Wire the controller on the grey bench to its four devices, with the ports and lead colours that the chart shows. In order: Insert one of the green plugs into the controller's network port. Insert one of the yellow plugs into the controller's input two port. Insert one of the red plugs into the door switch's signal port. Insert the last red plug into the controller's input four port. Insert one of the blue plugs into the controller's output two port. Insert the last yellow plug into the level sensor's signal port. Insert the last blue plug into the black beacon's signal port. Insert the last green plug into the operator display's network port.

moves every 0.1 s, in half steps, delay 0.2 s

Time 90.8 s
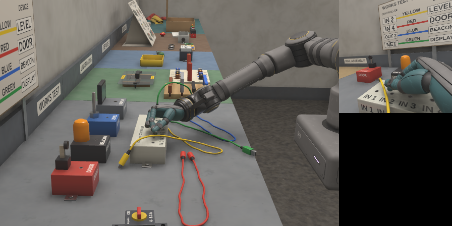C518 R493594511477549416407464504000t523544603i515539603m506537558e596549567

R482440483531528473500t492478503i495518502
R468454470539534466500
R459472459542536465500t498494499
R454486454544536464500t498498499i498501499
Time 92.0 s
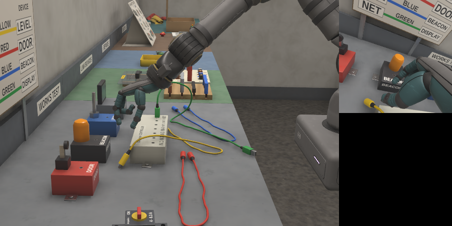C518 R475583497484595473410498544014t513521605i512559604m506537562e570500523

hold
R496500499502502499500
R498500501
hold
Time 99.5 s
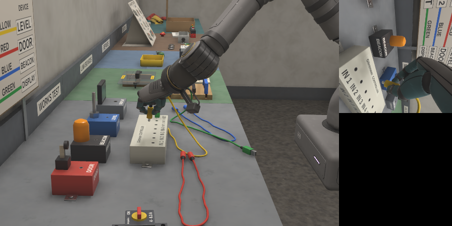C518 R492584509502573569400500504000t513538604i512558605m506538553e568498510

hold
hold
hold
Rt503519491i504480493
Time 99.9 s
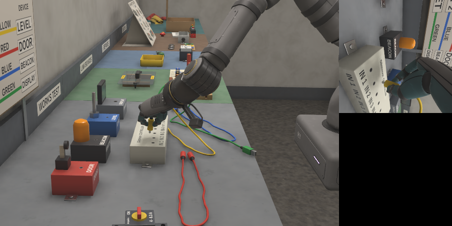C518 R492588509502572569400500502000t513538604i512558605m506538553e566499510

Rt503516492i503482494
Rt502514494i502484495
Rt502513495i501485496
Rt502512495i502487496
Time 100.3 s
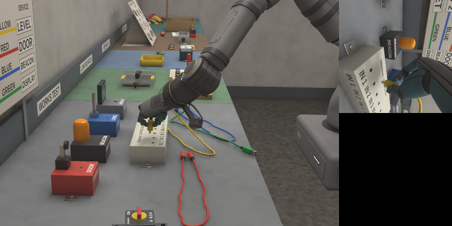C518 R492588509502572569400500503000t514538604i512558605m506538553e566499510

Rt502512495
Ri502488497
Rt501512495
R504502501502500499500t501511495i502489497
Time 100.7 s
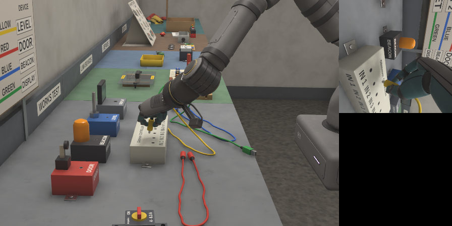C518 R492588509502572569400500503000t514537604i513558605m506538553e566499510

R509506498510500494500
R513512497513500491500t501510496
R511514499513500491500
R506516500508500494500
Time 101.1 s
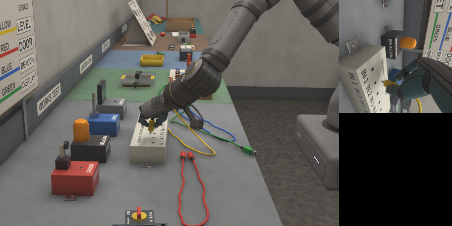C518 R493589509504569572400502503000t514537604i513558605m506538553e565500509

R504516501
R502514500
hold
hold
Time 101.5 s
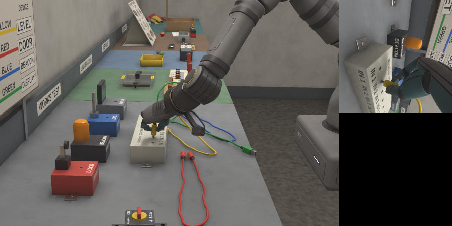C518 R494591509505567574400505503000t514537604i513558605m506538553e564502508

hold
R497506503499500496500t502514494i501487496
R497506505t503521490i503480493
R497508505500500494500t504522489i504479493
R497510505500500494500t504522489
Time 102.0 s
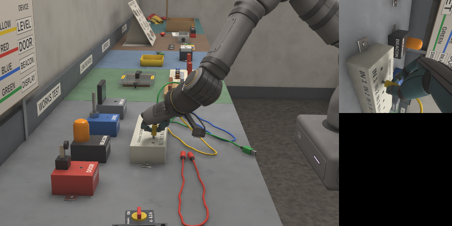C518 R494591508506567574400505503000t513537604i512558604m506538553e563502508

Ri503478492
hold
hold
hold
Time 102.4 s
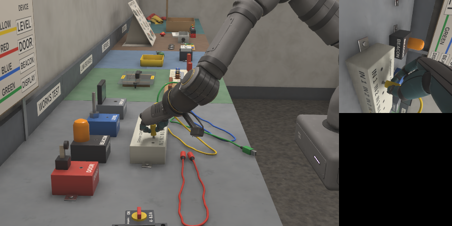C518 R493592509507566575400508502000t511538604i512557604m506538553e563503508

R503510505499502504500t508527485i505473489
R505514505498502508500t508529483i505471487
R505518505499500512500i506471487
R504520507500500510500t509529483
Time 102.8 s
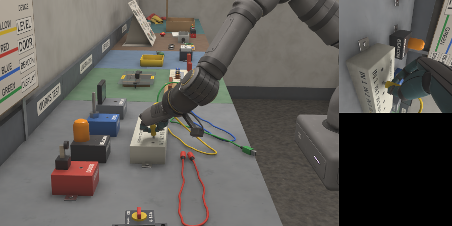C518 R493592508506566574400506503000t511538603i513557604m506538553e563503508

R504522507500500510500
R504522509500500508500t507530482
R502520507500500508500
R502520507499500506500
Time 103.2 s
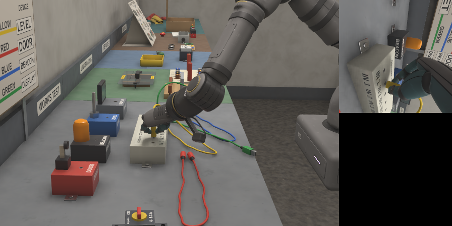C518 R494593508501567575400498503000t509539603i512558604m506538553e562503507

R502520507499502504500
hold
Rt513527484i506470487
Rt512527483
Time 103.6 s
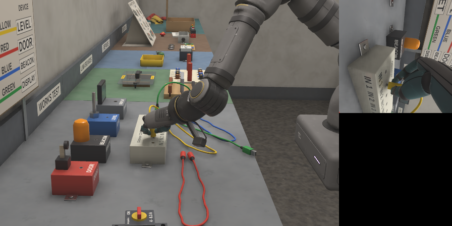C518 R493594508498566575400494503000t505541602i512558604m506538553e562504507

hold
hold
R502510507t511525486i505472489
R502506507t511523487i505473490
R502504507t511522488i504474490
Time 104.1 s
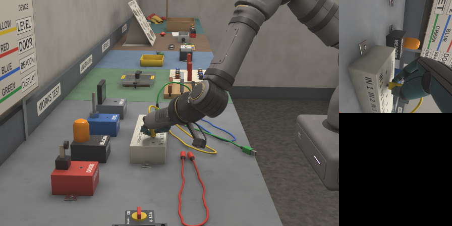C518 R493594508498566575400493503000t505541602i512558604m506538553e562504507

R502502509t511521489i504475491
R502502507i500477491
Rt509517491
Rt507515492i502482493
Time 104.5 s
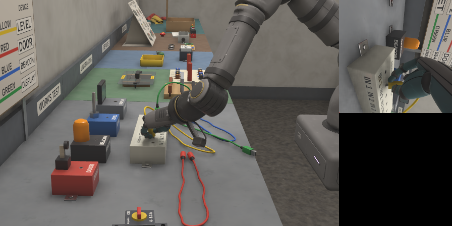C518 R493594508498567575400494503000t508545601i514554604m506538553e562504507

Rt506513494
R500500502
Rt504490505i498504503m500498510
hold
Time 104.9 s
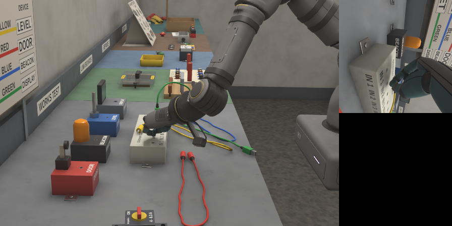C518 R494594509499567575400495503000t509547600i516549603m506539553e562504507

Ri498501501
Ri500495500
R500492500t501490500i500498500
R500470502t500485500i499505500
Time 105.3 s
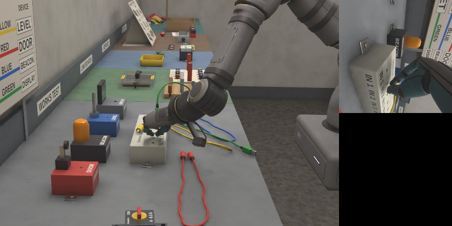C518 R494594509499567575400495503000t512538604i513551605m506536562e562504507

R499446504492502500500
R498426508471506499500
R498418510451510500500
R496418516435512503500i500501500
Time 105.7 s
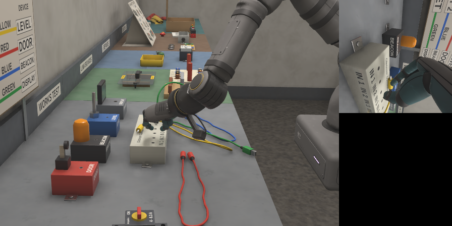C518 R494587509500570571400495505009t512524604i513555605m506537562e567499508

R495422519431514504500
R494428523429514505500
R491432527428514507500
R487438534428512509500
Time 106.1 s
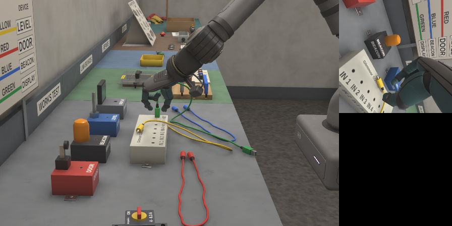C518 R493575511503592540401497514011t513523604i513556605m506537562e581489513

R484444541427512511500
R477456550429512513500e530514586
R475470560429514513500e523540625
R471482567428514515500e521570658
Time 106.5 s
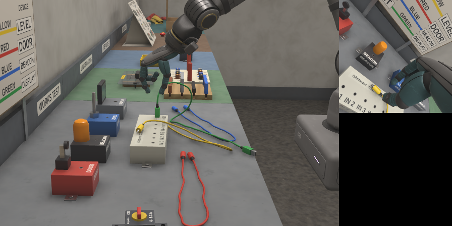C518 R491566515499600500402499521011t513523604i513556605m506537562e589487521

R471494575430514518500e523600666
R471506577431512520500e524626661
R472520571440510518500e521634633
R478534554458508512500e509610589
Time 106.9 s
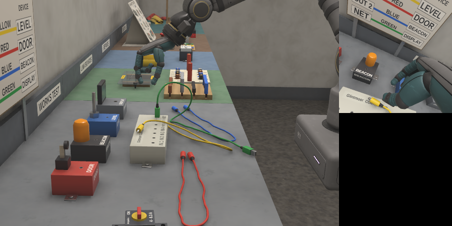C518 R486564525488591461404500529011t513523604i513556605m506537562e592502547

R485540535e499572547
R492532517e495536519
Re497512505
hold
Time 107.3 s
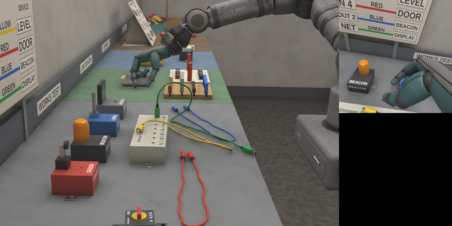C518 R483569533482582446405500532011t513523604i513556605m506537562e593516558

hold
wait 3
R499498498
hold
hold
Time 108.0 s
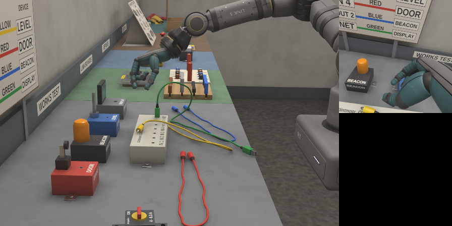C518 R483570533482582446405500532011t513523604i513556605m506537562e593517558

hold
R502522492502496500500
R501548486506494500500
R504580474511488497500
R503598470516488496500
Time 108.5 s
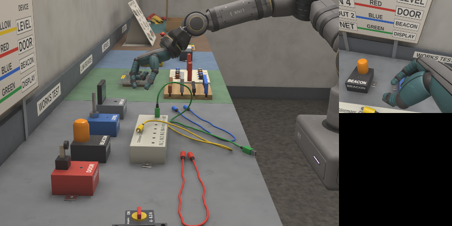C518 R483571532482582446405500532011t513523604i513556605m506537562e592517558

R505594472513488497500e464508489
R503578478511492499500e468504488
R501558488
R500546492504498499500
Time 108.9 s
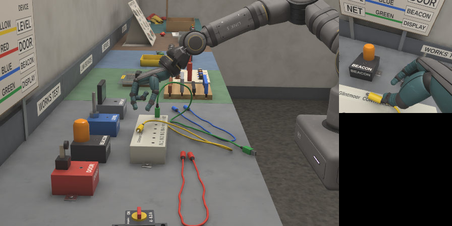C518 R483587528487586451403500525011t513523604i513556605m506537562e587519557

R499530496
hold
hold
hold
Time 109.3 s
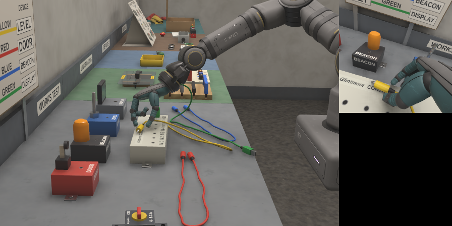C518 R483594526488587453403500524011t513523604i513556605m506537562e584520557

hold
Rt500505500i500495500
R502500500
Rt500505500i500495500
Rt500505500i501494500
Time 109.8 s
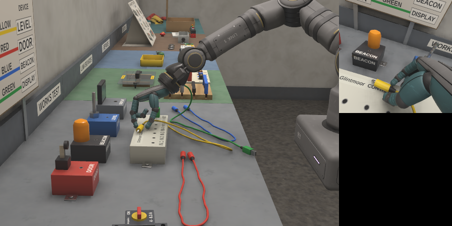C518 R483594526488588453403500524006t513526605i513553606m506537562e584520557

Rt500504500i501494500
Rt500505500
Rt500507498i501492497m500500499
Rt501512496i502488495m500500497
